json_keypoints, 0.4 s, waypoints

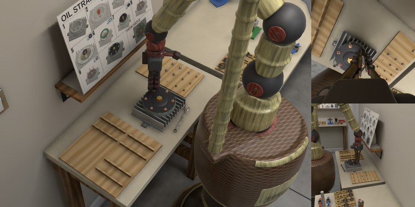R 384 199 96, 0 1 -100, 89 -46 0, 6. Camera -601 755 1329, 56 -32 -77, -47 -88 3
{"arm": {"points": [383.3, 197.9, 216.2, 372.0, 204.8, 96.2, 395.0, 192.7, 96.1]}}

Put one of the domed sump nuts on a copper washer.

{"arm": {"points": [384.3, 197.9, 210.1, 375.6, 203.3, 90.2, 393.3, 194.0, 90.1]}}
